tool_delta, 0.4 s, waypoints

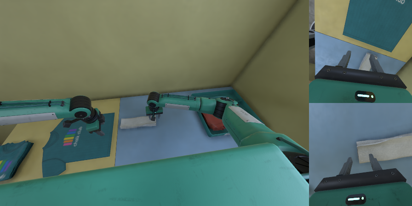R 1 670 386, 2 100 1, -99 2 -13, 54. L -295 546 243, 0 100 1, -31 -1 95, 60. Base. Head -8 52. Camera 728, 0 79 61, 100 0 0

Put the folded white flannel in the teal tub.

R504498534483500505500 L499500500 B500500500
